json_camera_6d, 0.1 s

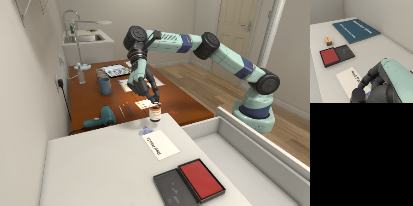R -2 -22 624, 52 83 19, -41 45 -79, 13, tips 14 27 124, 15 64 125, 7 45 62, -10 43 55, -22 42 51. Camera 1357, -1 -87 -49
{"arm": {"position": [-0.002, -0.022, 0.624], "rotation": [0.745, -0.335, -0.577, -0.413, 0.447, -0.793], "gripper": 0.013, "thumb": [0.014, 0.027, 0.124], "index": [0.015, 0.064, 0.125], "middle": [0.007, 0.045, 0.062], "ring": [-0.010, 0.043, 0.055], "little": [-0.022, 0.042, 0.051]}}

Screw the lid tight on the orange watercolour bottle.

{"arm": {"position": [0.005, -0.010, 0.641], "rotation": [0.779, -0.396, -0.486, -0.282, 0.472, -0.836], "gripper": 0.000, "thumb": [0.015, 0.035, 0.122], "index": [0.016, 0.056, 0.123], "middle": [0.007, 0.044, 0.063], "ring": [-0.010, 0.043, 0.055], "little": [-0.022, 0.042, 0.051]}}
